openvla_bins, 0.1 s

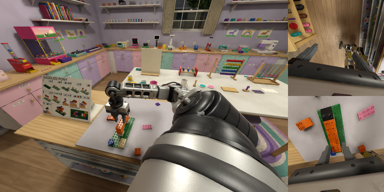R -134 137 546, 0 81 59, 98 12 -16, 36. L -473 300 -102, 0 81 59, 53 -50 69, 110. Base. Head -58 36. Camera 560, 0 -81 -59

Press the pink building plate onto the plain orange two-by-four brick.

142 125 131 127 123 124 84 128 128 128 128 128 128 255 128 128 128 128 128
